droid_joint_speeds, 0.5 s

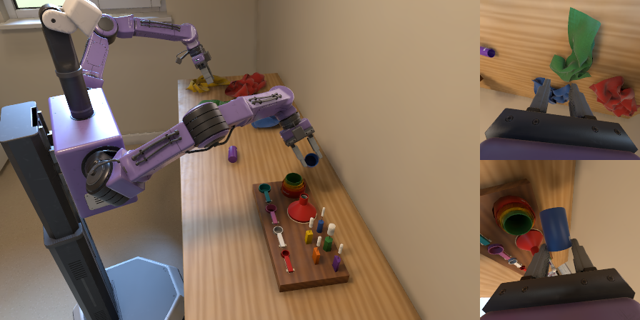R joints 127 19 40 71 66 97 -64, 658 -309 173, 26 -59 -76, 89 -17 43, 44. L joints 151 41 11 82 -5 -67 -12, 595 374 178, 30 -30 -91, 45 88 -15, 37. Torso joints 691. Base. Camera 69 -991 844, 35 71 -61, 90 -45 0

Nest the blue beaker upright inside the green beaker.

[0.30, -0.22, -0.31, 0.70, -0.48, -0.13, -0.19, 0.64, 0.00, 0.00, 0.00, 0.00, 0.00, 0.00, 0.00, 0.60, 0.000, 0.000, 0.000, 0.000]
